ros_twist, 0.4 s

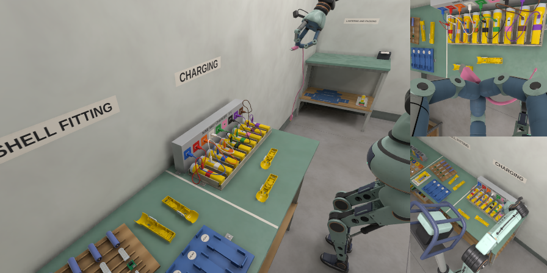R 465 106 496, 30 47 -83, -42 -71 -56, 0, tips 0 -6 131, 8 4 133, -8 4 133. Base. Camera 192 1153 679, 52 -67 -53, -81 -59 -4

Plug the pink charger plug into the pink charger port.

twist: {linear: {x: 0.000, y: 0.000, z: 0.000}, angular: {x: 0.00, y: 0.00, z: 0.00}}
gripper: {position: 0.000}
thumb: {thumb_x: 0.000, thumb_y: 0.000, thumb_z: 0.000}
index: {index_x: 0.000, index_y: 0.000, index_z: 0.000}
middle: {middle_x: 0.000, middle_y: 0.000, middle_z: 0.000}
cmd_vel: {linear: {x: 0.000, y: -0.023}, angular: {z: 0.000}}
